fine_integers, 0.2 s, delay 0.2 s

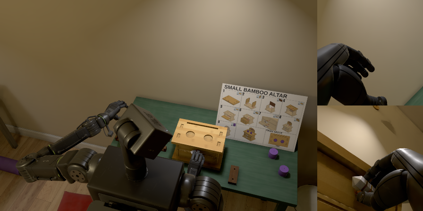R 464 -102 112, 99 2 -12, 12 -14 98, 15, tips 14 26 104, 19 54 106, 3 53 106, -11 48 102, -23 47 92. L 510 272 267, 66 -24 -71, -67 24 -70, 43, tips 12 -11 104, 18 -67 105, 3 -67 105, -10 -67 102, -24 -69 92. Base. Camera -415 -268 1342, 66 25 -70, 30 -95 -6
46427,-10180,11225,13992,12331,12638,1527,1447,2586,10444,1895,5424,10577,345,5322,10569,-1064,4777,10228,-2318,4740,9175,50978,27220,26655,-14738,20944,-8636,4282,1234,-1130,10399,1785,-6681,10513,285,-6663,10486,-1041,-6717,10195,-2351,-6864,9194,0,0,0

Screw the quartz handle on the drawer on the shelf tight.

45192,-10152,11060,13098,12933,11602,2364,1381,2052,10436,1900,5903,10556,343,5912,10552,-1063,5528,10224,-2313,5522,9174,51029,27208,26626,-14731,20947,-8616,4321,1253,-1118,10402,1783,-6676,10516,285,-6668,10482,-1042,-6733,10197,-2357,-6878,9193,-9,11,-1
